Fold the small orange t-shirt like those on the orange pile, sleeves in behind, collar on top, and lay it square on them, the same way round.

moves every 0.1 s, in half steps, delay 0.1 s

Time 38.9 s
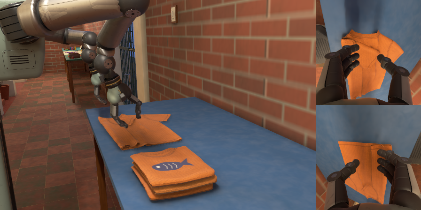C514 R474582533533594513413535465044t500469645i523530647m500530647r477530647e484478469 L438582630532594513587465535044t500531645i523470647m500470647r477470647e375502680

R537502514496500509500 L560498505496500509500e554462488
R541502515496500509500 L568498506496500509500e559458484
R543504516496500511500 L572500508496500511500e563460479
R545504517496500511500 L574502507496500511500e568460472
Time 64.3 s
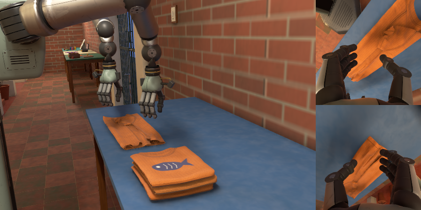C514 R497579546501600501450501414056t500463645i523536647m500536647r477536647e485475478 L447576586501600501550499587055t500538645i523464647m500464647r477464646e423473648

R504512501497468501500 L519510432498468499500e538512444
R502514501500468500500 L520512430499468497500e537512441
R501512503500468500500 L520512429500468500500e537500431
R501514503500468500500 L521516427500468500500e535496423
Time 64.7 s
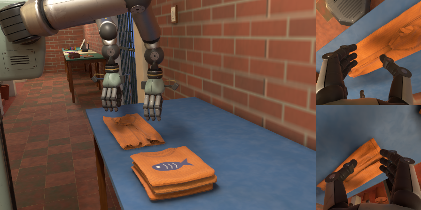C514 R498582547499600500472500404056t500463645i523536647m500536647r477536647e485475482 L452579571500600500528500596055t500538645i523464647m500464647r477464646e431476636

R501514503500468500500 L522518431501468498500
R501514503501468498500 L521518433499468497500
R501514503501470498500 L519518439498470499500
R499514502500472500500 L519518445500472500500
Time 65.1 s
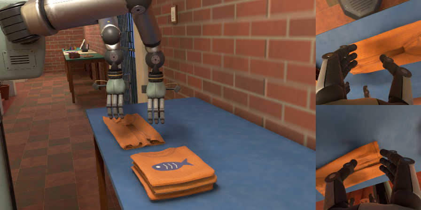C514 R498585547500600500493500400056t500463645i523536647m500536647r477536647e485475484 L456583557500600500506500600055t500538645i523464647m500464647r477464646e438478621

R499514504500472500500 L516520451501472498500
R497516503500472500500 L514520456499472497500
R497516503500476500500 L509518465498476499500
R497516503500480500500 L509518471498480499500
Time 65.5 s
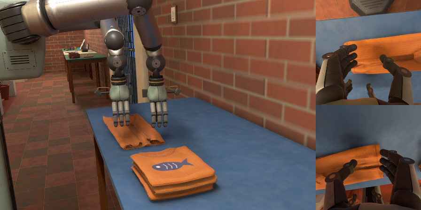C514 R499589547500600499517500401056t500463645i523536647m500536647r477536647e486476486 L461588545499600500483500598055t500538645i523464647m500464647r477464646e442484610

R497516501501486498500 L509520476501486498500
R496516500501492498500 L506522479501492498500
R496516500500494500500 L504522482500494500500
R495514502500494500500 L505522487498494499500
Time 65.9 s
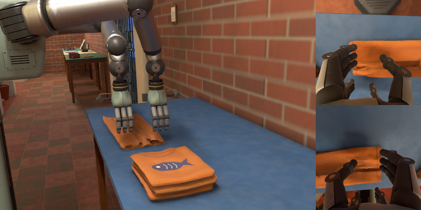C514 R499593547500600500526500404056t500463645i523536647m500536647r477536647e486478487 L463593540500600500473500596055t500538645i523464647m500464647r477464646e443489603

R495514502500494500500 L502520488498496499500
R496514500500496500500 L502518490501496498500
R496514500500496500500 L501516492501496498500
R496512500500496500500 L500516494500496500500
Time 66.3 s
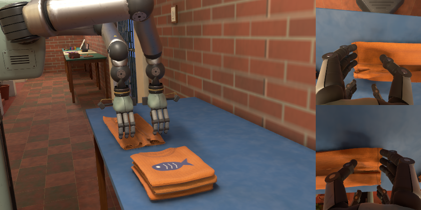C514 R498597548500600500530500405056t500463645i523536647m500536647r477536647e486480488 L464597537500600500470500595055t500538645i523464647m500464647r477464646e443493600

R497508501 L501514496500496500500
R497506501500498500500 L501510498
hold
L497500501
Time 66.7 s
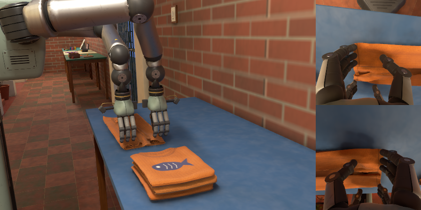C514 R498599548499600500532500405056t500463645i523536647m500536647r477536647e486482489 L465600536500600500468500595055t500538645i523464647m500464647r477464646e443495598

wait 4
L497498503
hold
hold
hold
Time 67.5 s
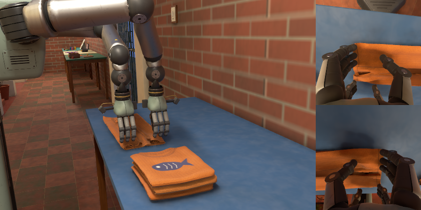C514 R498599548499600500532500405056t500463645i523536647m500536647r477536647e486482489 L465600536500600500468500595055t500538645i523464647m500464647r477464646e443495598

R497502503 L497502501
R497504503 L497504503
R496508505 L496508505e501502498
R495510507 L496508505e500502500
R495512507 L496510505e499506502
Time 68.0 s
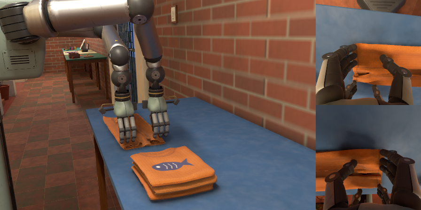C514 R498600548500600500532500405056t500463645i523536647m500536647r477536647e486483490 L465601537500600500468500595055t500538645i523464647m500464647r477464646e443496598

R498512506 L496512505e500510500
R499512504 L497514503e498508499
R497512501 L497514501
R497512501 L497512501
